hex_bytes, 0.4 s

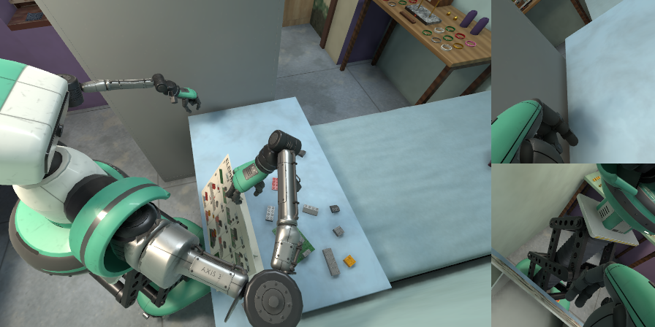R -10 642 284, 0 100 0, -95 0 -33, 40, tips 15 20 124, 23 75 125, 6 75 125, -10 40 65, -21 39 59. L -284 829 845, 0 100 0, -87 0 -50, 14, tips 15 -27 124, 15 -67 125, 7 -43 74, -10 -40 66, -21 -39 60. Base. Camera 1697, -2 85 53, 100 3 0

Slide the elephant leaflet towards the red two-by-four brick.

7938967F38047EA823894800800800800800800800800800800800800800800800800800800800800800DBC800800800800800800800800800800800800800800800800800800
